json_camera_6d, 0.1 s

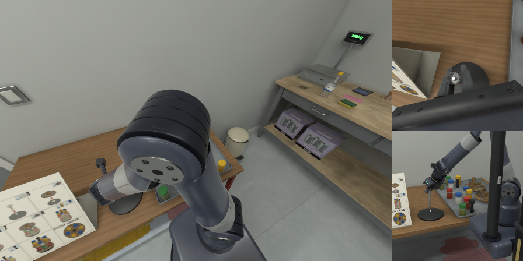R -363 220 558, -50 25 83, 63 -56 54, 15. Base. Camera 708, 0 -70 -71
{"arm": {"position": [-0.363, 0.220, 0.558], "rotation": [-0.597, -0.793, -0.124, 0.628, -0.557, 0.543], "gripper": 0.015}, "base": [0.000, 0.000, 0.000]}

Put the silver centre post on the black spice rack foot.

{"arm": {"position": [-0.360, 0.224, 0.558], "rotation": [-0.597, -0.793, -0.123, 0.628, -0.557, 0.543], "gripper": 0.007}, "base": [0.000, 0.000, 0.000]}
